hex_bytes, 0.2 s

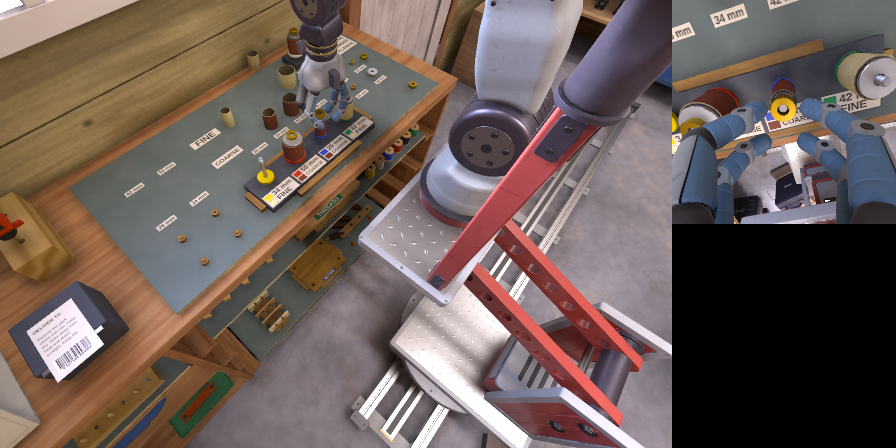R -24 508 579, 0 100 0, 82 0 57, 29, tips 18 -22 147, 18 23 147, -18 20 146, -18 -21 146. Base. Camera 1444, 1 87 49, 100 -1 0

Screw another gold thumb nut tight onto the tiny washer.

80D8597FF8008012CEC60800800800800800800800800800800800800800800800
